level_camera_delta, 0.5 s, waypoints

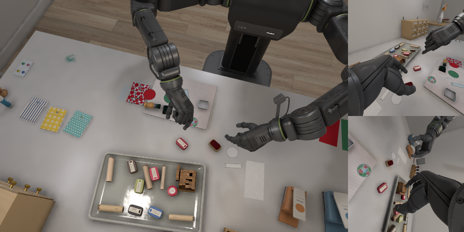R -5 676 292, -31 85 -44, 82 0 -58, 34, tips 13 7 105, 13 71 105, 6 37 63, -8 34 55, -18 33 50. L 167 676 258, -45 75 48, 74 0 68, 24, tips 13 -14 105, 13 -65 106, 5 -36 62, -9 -34 55, -18 -32 50. Camera 797, -2 91 42, 100 2 0

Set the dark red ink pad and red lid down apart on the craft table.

done
